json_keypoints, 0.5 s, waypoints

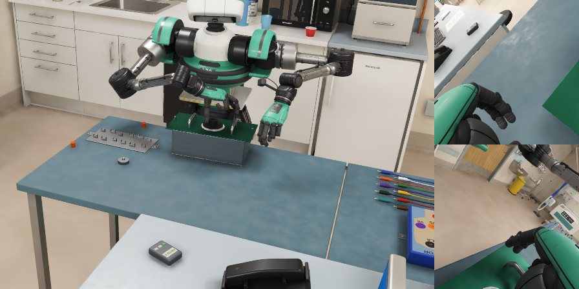R 343 131 990, -14 26 -95, -49 82 30, 96, tips 7 -12 122, 23 104 125, 6 104 125, -10 40 66, -21 40 59. L 449 330 971, 1 0 -100, -96 27 0, 23, tips 15 -28 125, 24 -66 125, 6 -66 126, -10 -40 66, -22 -39 60. Base. Camera 2049 598 1750, -86 -24 -45, -30 95 6
{"right": {"points": [360.3, 99.6, 1104.4, 371.5, 83.4, 972.5, 315.0, 178.6, 1007.1], "thumb": [6.8, -12.1, 121.9], "index": [23.5, 104.2, 124.6], "middle": [5.8, 103.9, 125.3], "ring": [-10.1, 39.9, 66.2], "little": [-21.1, 39.5, 59.5]}, "left": {"points": [448.5, 329.2, 1091.2, 428.2, 335.5, 971.1, 470.0, 324.0, 971.2], "thumb": [15.3, -27.7, 124.6], "index": [23.6, -66.1, 125.0], "middle": [6.5, -65.9, 125.5], "ring": [-9.7, -40.5, 66.2], "little": [-21.5, -38.6, 59.6]}, "base": [0.0, 0.0, 0.000]}

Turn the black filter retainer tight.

{"right": {"points": [349.1, 142.8, 1097.2, 357.2, 127.0, 965.3, 301.2, 221.4, 1001.1], "thumb": [21.1, -12.8, 122.8], "middle": [5.8, 104.1, 125.2], "ring": [-10.1, 39.9, 66.3], "little": [-20.8, 39.5, 59.5]}, "left": {"points": [448.6, 329.0, 1091.4, 428.7, 335.3, 971.4, 469.7, 324.0, 971.5], "thumb": [15.5, -28.0, 124.4], "index": [23.6, -65.6, 125.7], "middle": [6.4, -65.9, 125.6], "ring": [-9.8, -40.8, 64.9], "little": [-21.3, -38.6, 59.6]}, "base": [0.0, -0.1, 0.000]}
